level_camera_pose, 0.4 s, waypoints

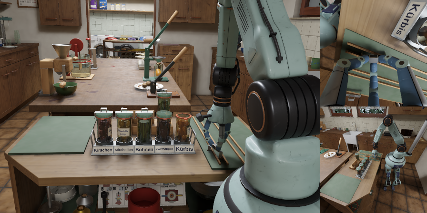R 218 414 877, 0 100 1, 3 -1 100, 16, tips 0 -21 147, 18 11 146, -5 3 146. Base. Camera 465, 1 30 95, 100 -3 0
R555603469500600501503499600016t500500500i500500500m500500500 B500500500

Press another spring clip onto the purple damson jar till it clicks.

R555603469500600501503499600000t500508497i490494496m508495495
